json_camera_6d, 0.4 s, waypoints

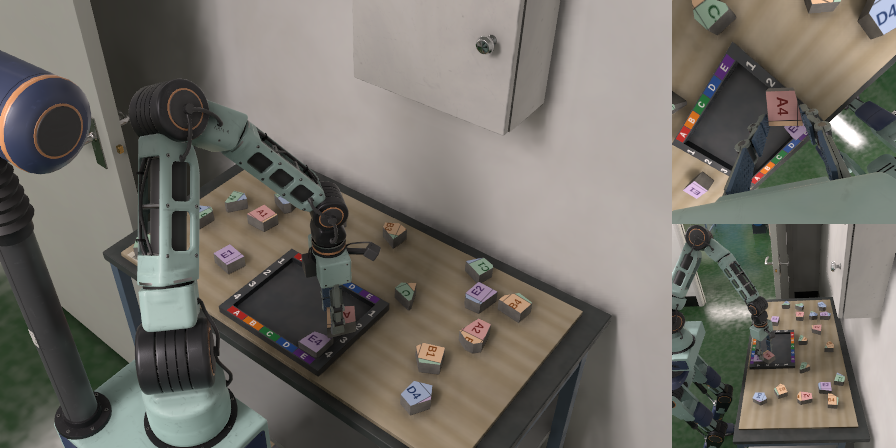R -6 179 1594, 4 75 66, 27 63 -73, 54. Base. Camera 2094, -3 -76 -65
{"arm": {"position": [-0.006, 0.179, 1.594], "rotation": [0.962, -0.204, 0.180, 0.270, 0.626, -0.732], "gripper": 0.054}, "base": [0.000, 0.000, 0.000]}

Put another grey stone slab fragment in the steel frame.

{"arm": {"position": [-0.048, 0.164, 1.611], "rotation": [0.640, -0.520, 0.565, 0.768, 0.403, -0.499], "gripper": 0.047}, "base": [0.000, 0.000, 0.000]}
